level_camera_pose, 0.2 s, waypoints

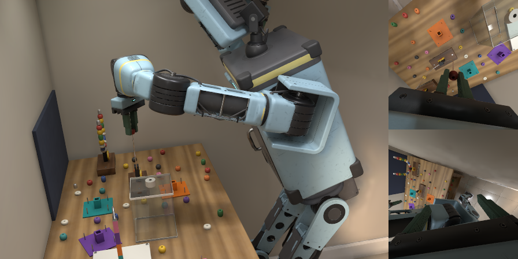R 196 281 1688, -35 94 -3, 71 28 64, 110. L -241 509 1299, -1 100 0, -53 0 -85, 20. Base. Camera 765, -2 37 93, 100 6 0
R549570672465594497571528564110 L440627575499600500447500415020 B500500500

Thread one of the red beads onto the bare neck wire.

L440629575499600500447500415000
